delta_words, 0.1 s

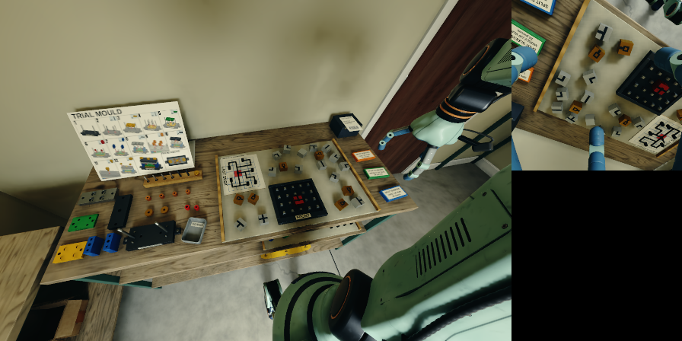R 437 392 334, 0 100 0, -98 0 -21, 116, tips 0 -67 147, 57 33 147, -57 33 147. Base. Camera 682, 0 80 59, 100 0 0

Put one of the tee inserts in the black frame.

R left 3 down 32 near 2 ccw 1 close 17t500506500i490494500m510494500 B500500500
